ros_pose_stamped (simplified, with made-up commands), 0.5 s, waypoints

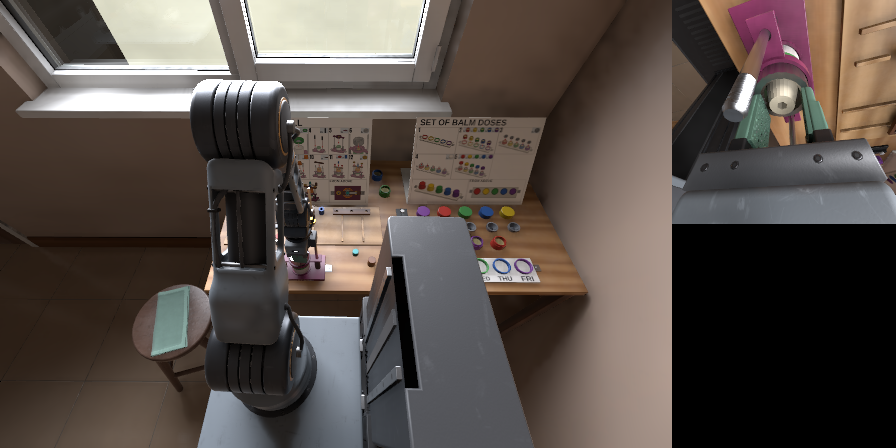R 49 -317 835, 0 -1 -100, -6 -100 1, 37. Base. Head -89 54. Camera -59 94 1546, 1 -58 -81, -100 -2 0
pose: {position: {x: 0.0492, y: -0.3171, z: 0.8350}, orientation: {x: 1.000, y: -0.029, z: 0.001, w: 0.004}}
gripper: {position: 0.0371}
base: {forward: 0.0000, left: 0.0000, turn_left: 0.000}
head: {pan: -1.550, tilt: 0.948}

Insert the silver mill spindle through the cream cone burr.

pose: {position: {x: 0.0486, y: -0.3418, z: 0.8686}, orientation: {x: 1.000, y: -0.025, z: 0.000, w: 0.003}}
gripper: {position: 0.0251}
base: {forward: 0.0003, left: 0.0000, turn_left: 0.000}
